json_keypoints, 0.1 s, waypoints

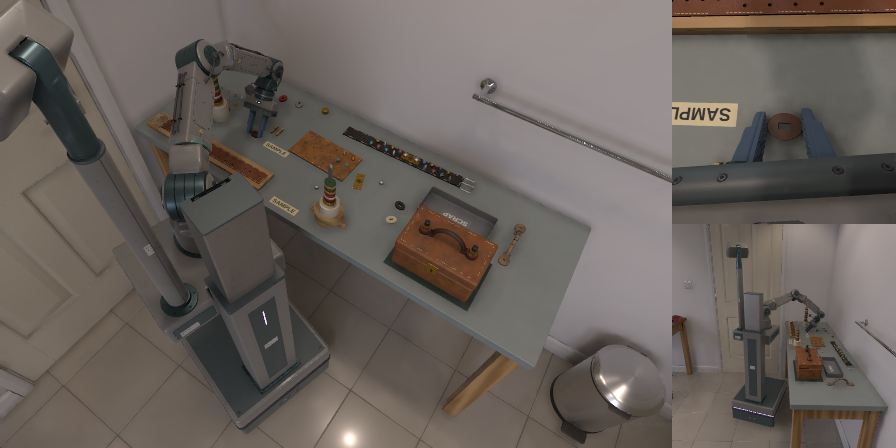R 394 -371 16, -24 56 -79, 93 38 -1, 35. Base. Camera -650 170 1118, 42 -38 -82, -64 -77 3
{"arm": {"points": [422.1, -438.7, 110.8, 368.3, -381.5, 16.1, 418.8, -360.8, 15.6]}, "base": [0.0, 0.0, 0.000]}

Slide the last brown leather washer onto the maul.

{"arm": {"points": [420.8, -438.5, 107.2, 369.5, -379.8, 13.0, 412.5, -362.0, 12.3]}, "base": [-0.3, 0.0, -0.001]}
